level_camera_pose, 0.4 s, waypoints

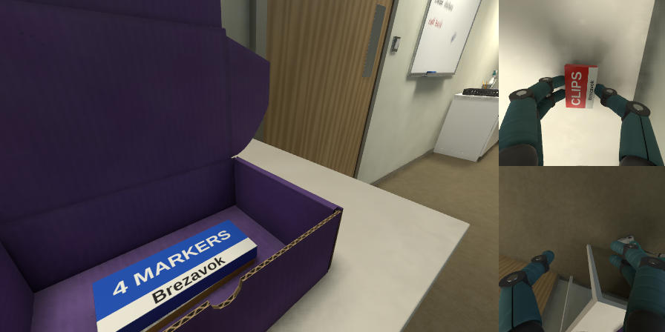R 618 65 150, 0 100 0, -44 0 -90, 84, tips 0 -51 146, 12 50 146, -12 50 146. L -484 159 399, 0 100 1, -46 0 89, 40, tips 0 26 145, 12 -30 146, -12 -30 146. Base. Head 0 24. Camera 198, 0 41 91, 100 0 0
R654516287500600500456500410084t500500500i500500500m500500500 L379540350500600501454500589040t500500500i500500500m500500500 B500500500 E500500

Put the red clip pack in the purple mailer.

R655516287500600500456500410084 L379517350500600501454499589025t500490497i500510498m500509498
